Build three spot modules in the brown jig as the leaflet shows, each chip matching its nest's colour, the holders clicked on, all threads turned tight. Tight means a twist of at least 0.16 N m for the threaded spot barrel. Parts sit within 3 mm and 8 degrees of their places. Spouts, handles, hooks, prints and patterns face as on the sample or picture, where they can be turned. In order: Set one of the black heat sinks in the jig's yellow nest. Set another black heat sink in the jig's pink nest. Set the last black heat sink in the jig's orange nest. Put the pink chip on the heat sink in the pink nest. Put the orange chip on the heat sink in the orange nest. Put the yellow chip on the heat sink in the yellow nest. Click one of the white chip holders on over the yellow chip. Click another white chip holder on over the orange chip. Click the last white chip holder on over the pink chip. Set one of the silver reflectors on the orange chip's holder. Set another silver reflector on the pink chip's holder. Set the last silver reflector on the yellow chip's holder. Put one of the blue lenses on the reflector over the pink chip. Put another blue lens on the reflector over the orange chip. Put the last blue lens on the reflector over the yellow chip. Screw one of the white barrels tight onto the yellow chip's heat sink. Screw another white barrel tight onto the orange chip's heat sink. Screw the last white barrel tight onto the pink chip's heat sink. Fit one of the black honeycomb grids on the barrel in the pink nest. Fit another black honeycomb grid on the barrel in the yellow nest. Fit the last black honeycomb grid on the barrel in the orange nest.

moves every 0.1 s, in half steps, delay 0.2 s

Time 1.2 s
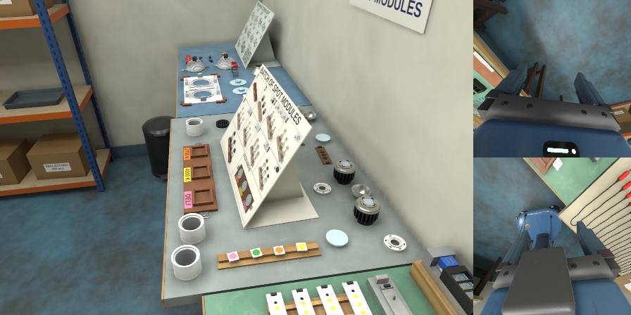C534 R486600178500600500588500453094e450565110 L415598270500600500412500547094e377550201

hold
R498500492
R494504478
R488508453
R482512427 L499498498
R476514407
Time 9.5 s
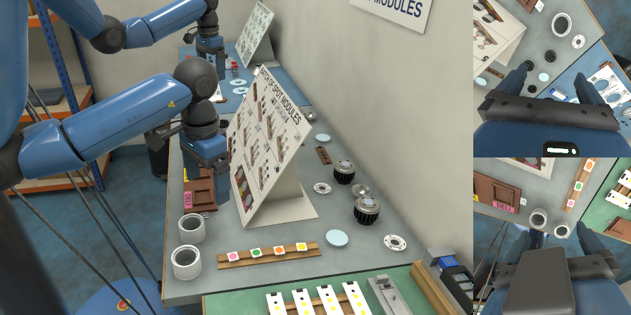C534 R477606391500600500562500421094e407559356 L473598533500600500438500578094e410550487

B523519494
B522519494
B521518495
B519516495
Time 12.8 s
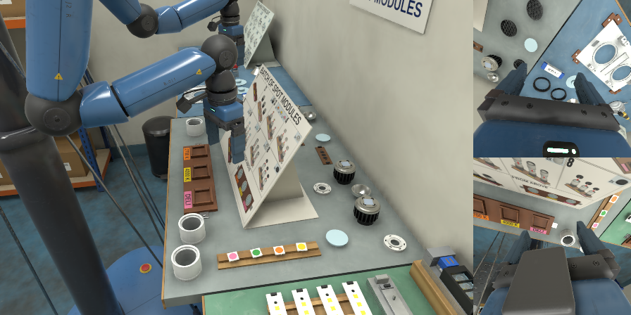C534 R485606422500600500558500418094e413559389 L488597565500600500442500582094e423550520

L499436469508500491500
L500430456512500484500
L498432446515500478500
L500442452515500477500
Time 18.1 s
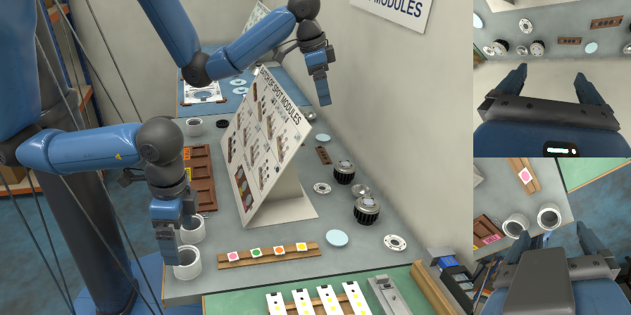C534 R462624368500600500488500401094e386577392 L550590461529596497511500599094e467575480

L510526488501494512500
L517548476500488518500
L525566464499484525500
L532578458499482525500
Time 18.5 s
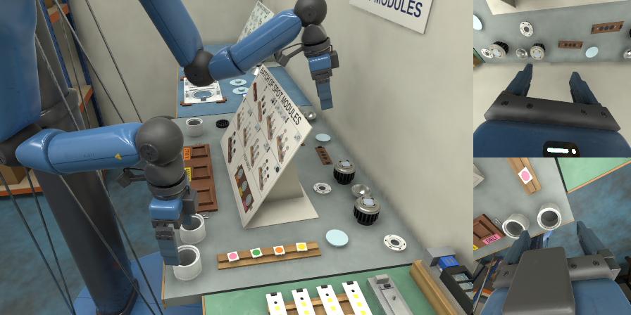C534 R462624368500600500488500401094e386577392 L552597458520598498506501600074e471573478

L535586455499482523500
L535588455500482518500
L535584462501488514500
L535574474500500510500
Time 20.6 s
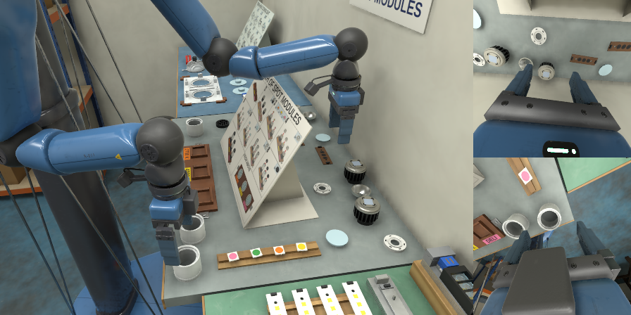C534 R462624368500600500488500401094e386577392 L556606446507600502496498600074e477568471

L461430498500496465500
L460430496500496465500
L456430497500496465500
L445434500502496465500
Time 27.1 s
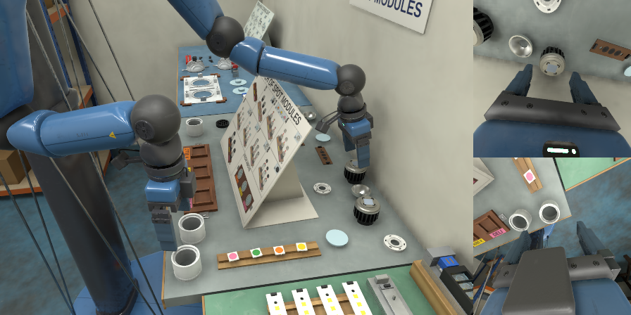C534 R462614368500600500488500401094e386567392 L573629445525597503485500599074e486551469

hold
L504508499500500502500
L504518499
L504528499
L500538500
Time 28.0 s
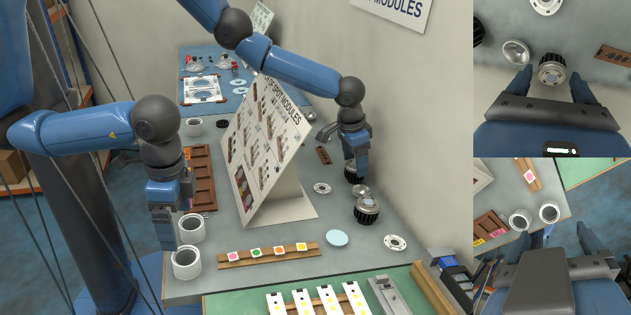C534 R462614368500600500488500401094e387567392 L574638444524597503485500599074e493545466

L498500500
hold
hold
hold
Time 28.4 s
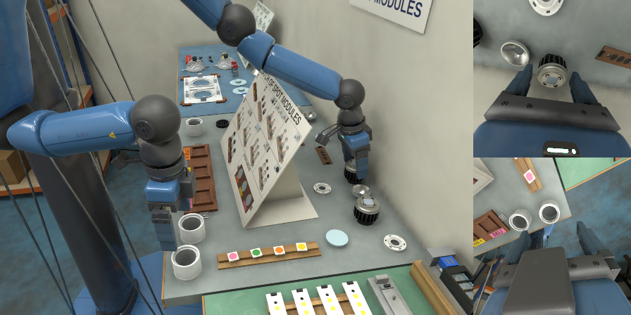C534 R462614368500600500488500401094e387567392 L574638444524597503485500599074e493544466

hold
L500498500
L500488500
L498472500500500502504
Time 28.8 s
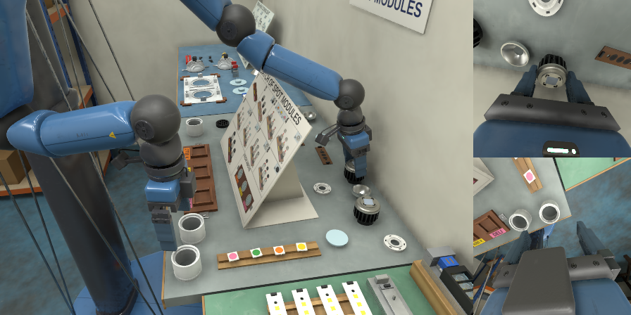C534 R462614368500600500488500401094e387567392 L574638444524597503485500599057e493544466

L488454503500504502500
L475438508501508504500
L458434522504518509500
L447434538505532515500
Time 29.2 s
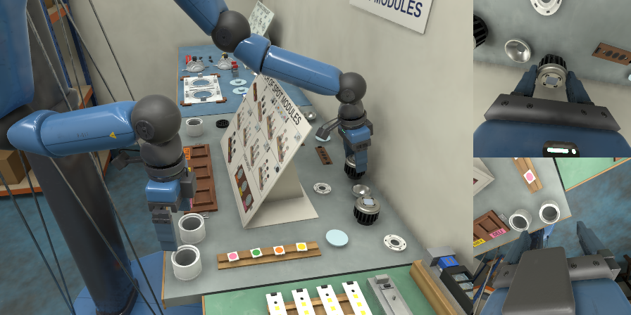C534 R462614368500600500488500401094e387567392 L572631445522597503488500599057e485553469

L444438553504542520500
L448440563502548520500
L454442570502550518500
L458444571503550516500
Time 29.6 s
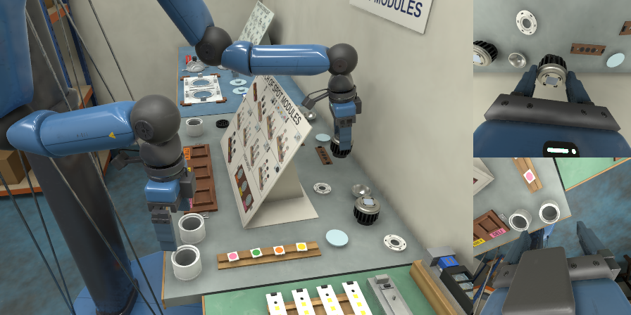C534 R462614368500600500488500401094e387567392 L561617454512599502513497599057e476560476

L462450562503544512500
L468458550500538508500
L477472536499526506500
L486482521501516504500
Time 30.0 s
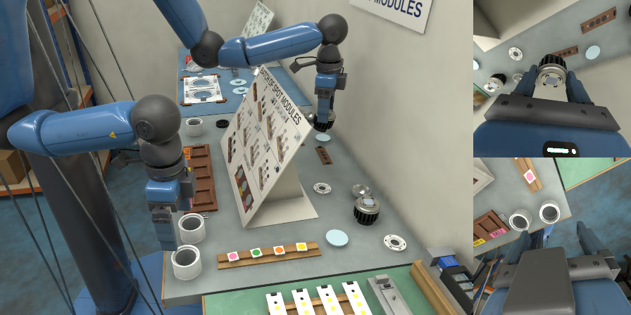C534 R462614368500600500488500401094e387567392 L552605468502600500547499588057e473563482

L494492510
hold
hold
R500504500 L500502500
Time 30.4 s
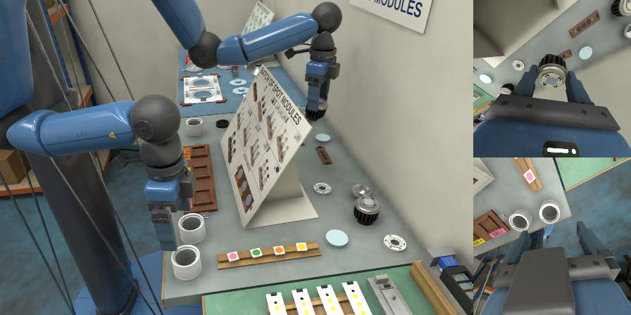C534 R462614368500600500488500401094e387567392 L549602472500600500556500583057e472563483

R498516500e500516500 L500514500e502514500
R498530500e500534500 L500530500e502532500
R500540500e500542500 L500538500e502542500
R502538500e500540500 L500536500e502540500
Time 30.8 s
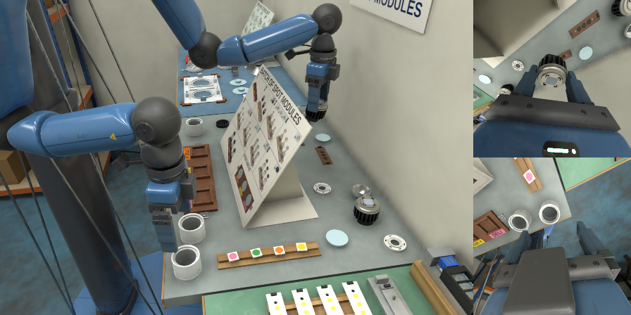C534 R462617368500600500488500401094e386571392 L549605472500600500556500583057e472566483

R500526500e500530500 L500526500e502530500
R500510500
hold
hold
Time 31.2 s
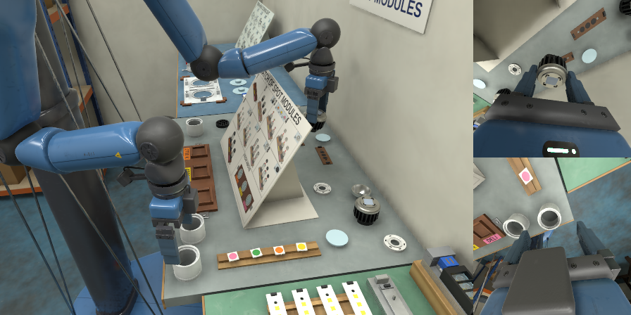C534 R462624368500600500488500401094e386577392 L549612472500600500556500583057e473573483

hold
hold
R504488501500498500480 L497490495499506496500
R515476503500496500500 L494476489498512490500
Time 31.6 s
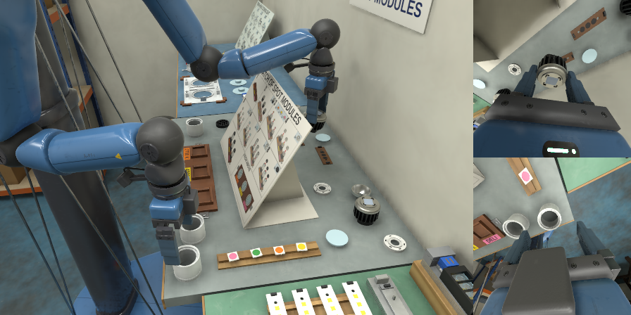C534 R462624368500600500488500401094e387577391 L549612472500600500556500583057e473573483

R544474507500488498500 L485456479498522482500
R574478512501480496500 L481436469499532476500
R594486516501476496500 L475422462499538469500
R602494518502474498500 L472412457500542465500
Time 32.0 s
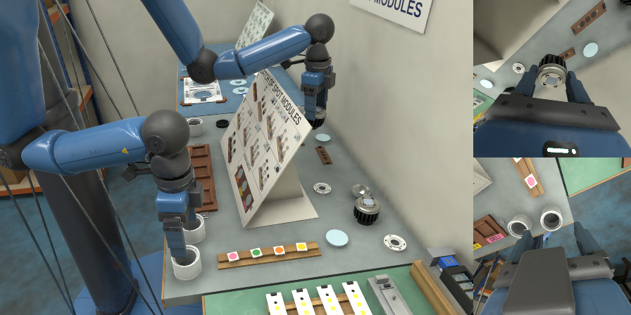C534 R469620369501600500495500400074e395580387 L547605469510599498566494575057e467575482

R605496520502474498500 L468410456504546462500
R605496520502474498500 L463410455508546461500
R602498518502474498500 L457412454514546462500
R602500518502474498500 L449416454521548465500
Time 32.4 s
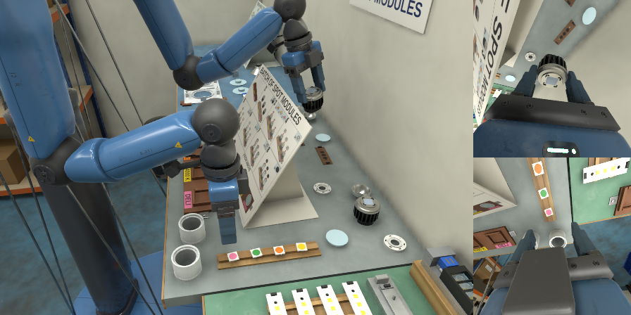C534 R492618373503600501515501401074e417583382 L541585459536593493582472549057e457579481

R603500520502474498500 L439430454526550468500
R603500522503474497500 L430450454531552473500
R601504523503476497500 L422488460537554484500
R602506525503476495500 L417524467539554493500
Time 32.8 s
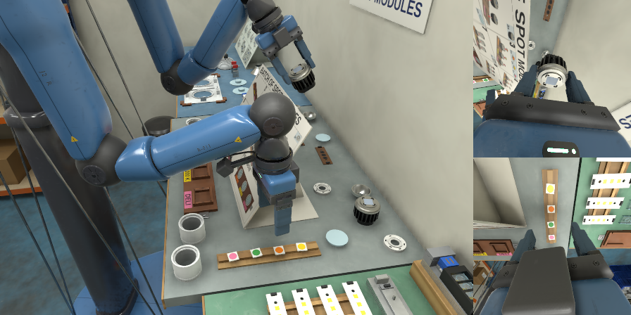C534 R515618378503600503535502406074e439581381 L528568449556582490583445510057e448581479

R601506531503478495500 L417554477538552504500
R598508538503480493500 L420572489536548515500
R596510544502482491500 L420582499531546522500
R593514551502486491500 L419584506526544525500
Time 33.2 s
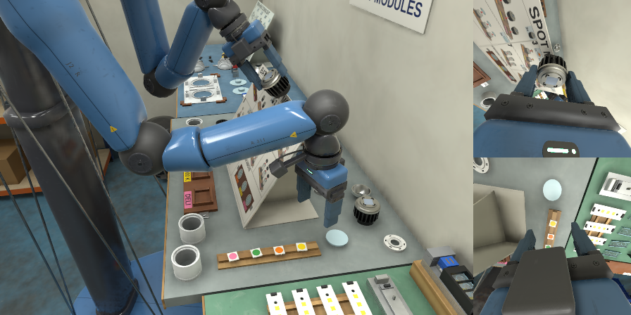C534 R538620384505600506551503414074e459574382 L510575442554583492575447461057e434583485

R589516558504488491500 L421584511520544526500
R581518560504488491500 L422584517517542529500
R569524554502492491500 L423584521513540530500
R555528545503494493500 L423582523509540531500
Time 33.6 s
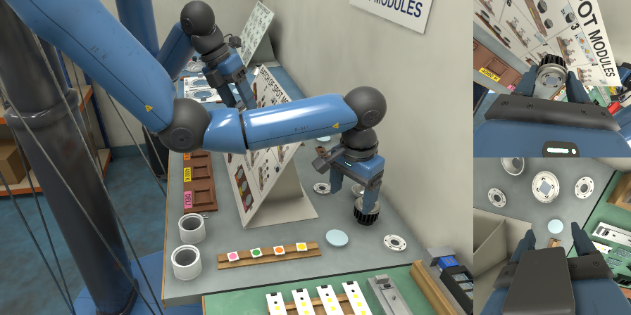C534 R558623396509599509561502420074e475563386 L492594444535593493563471428057e423582496

R533526528 L426578525505538534500
R513522513 L434572525503534534500
R503516503 L440564524501532534500
R500504500500500498500 L446556522501528533500
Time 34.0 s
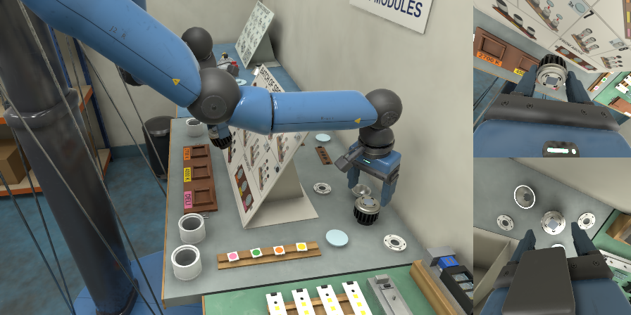C534 R568629405512599511564501423074e484555389 L476612449509599492544489411057e413580504

L457548520501524531500
L467544519500520527500
L480534513500512518500
L489524506
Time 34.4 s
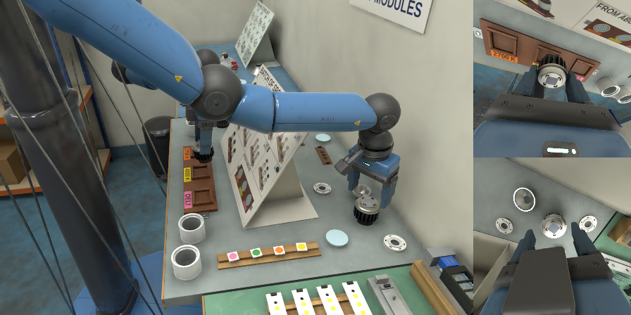C534 R568630405513599511564500423074e483555389 L465625454483598494526498403057e410580502

R500500498 L496512501500502502500
hold
L500498500
hold
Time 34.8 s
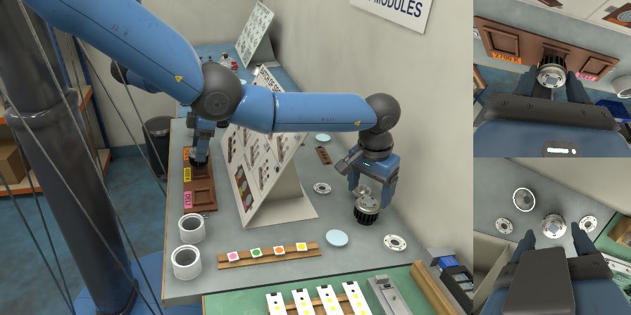C534 R569630405513599511564500423074e483555389 L463630455476597494522500402057e410580502

hold
L500508500500498500500
L502520500
L502522500
L500518500
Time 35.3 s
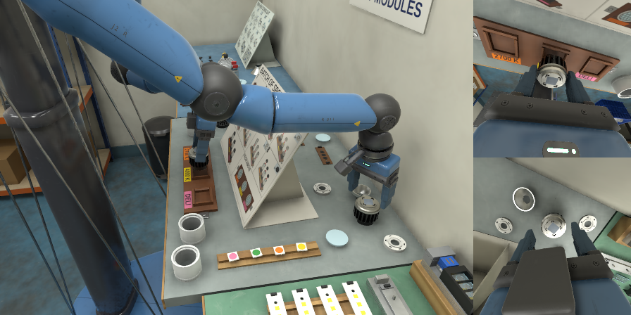C534 R569630405513599511564500423074e483555389 L463631455476597494522500403057e410580502

L500516500
L500514500
hold
L500502500
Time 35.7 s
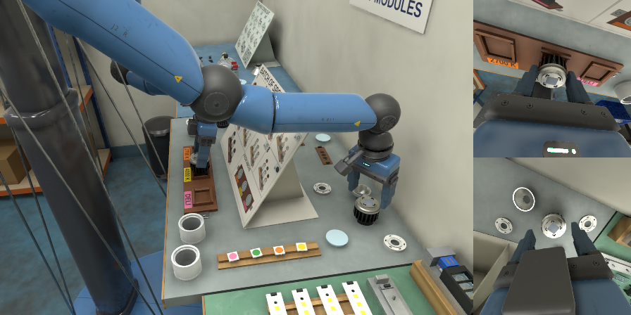C534 R569630405513599511564500423074e483555389 L463636455476597494522500403057e410580502

hold
hold
R502506500500504500500 L500502500500500500517
R504516499500508500500
R504528499
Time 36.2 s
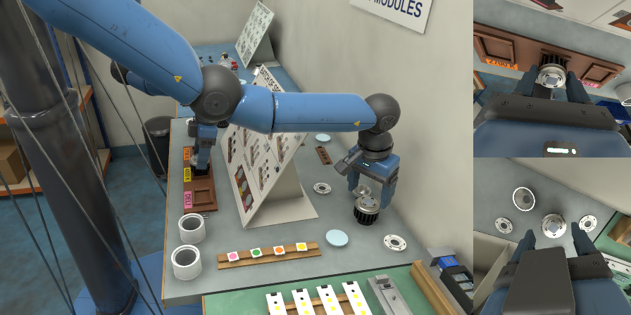C534 R569630405513599511563500423074e484555389 L463636455476597495522500403057e410580502

R502536500
R500530500
R498518500500502500476 L498498500
R498508500 L498486500
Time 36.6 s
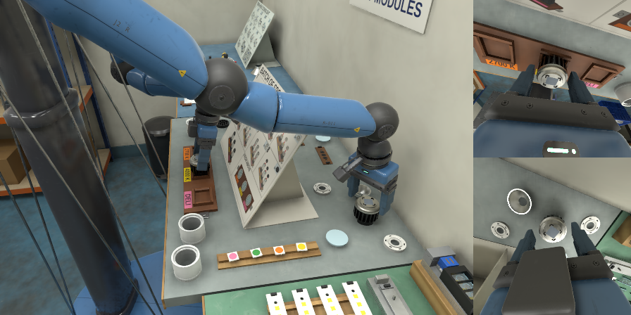C534 R569636404513599510561500421074e487551390 L463636455476597495522500403074e410580502

R500502500500500500500 L500472500
L502464502500500498500
L508462507499498496500
L523462520498496492500
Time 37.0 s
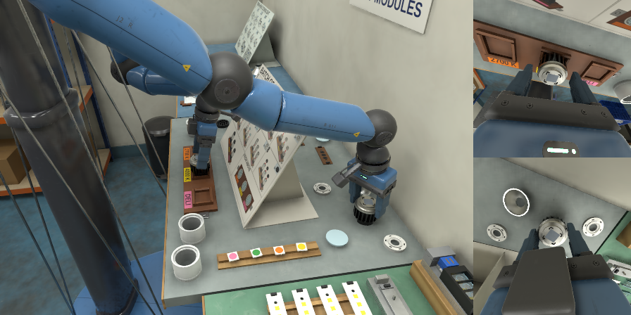C534 R569638404513599510560500420057e488549390 L463632455477597494522500403074e410580502

L538460533495494487500
L553454546492490481500
R500496500 L565448555489488478500
R500486500 L570444558488488474500
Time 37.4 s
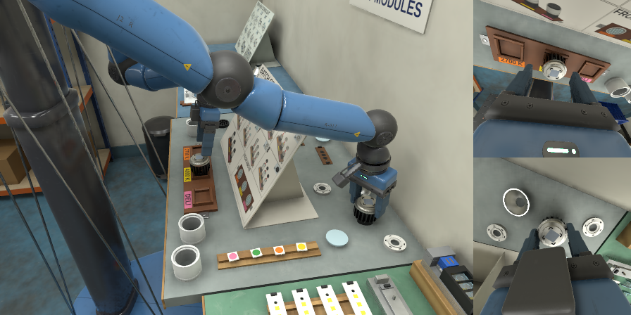C534 R569638404513599510561500420057e488549390 L470623461485598490526495404074e407579499

R498472498 L568440559488488474500
R488456490500498500500 L567438561488488474500
R471442478500496502500 L565438561488486472500
R447446463501496504500 L561436562485484470500
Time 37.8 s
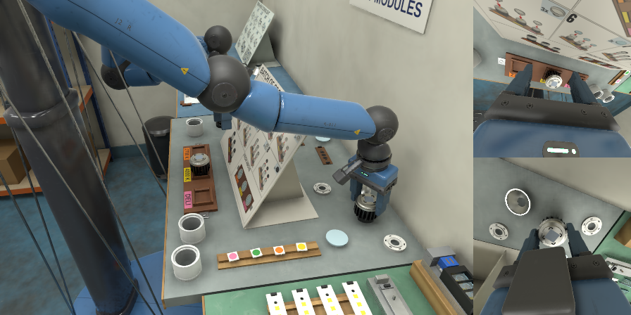C534 R569634404513599510561500420057e483555389 L485610474505598480533480408074e407580489

R428458450501494506500 L555434564485484469500
R416468445502492508500 L554432566485482470500
R414472445502492508500 L552432566486480472500
R412478452501492506500 L554438568487474476500
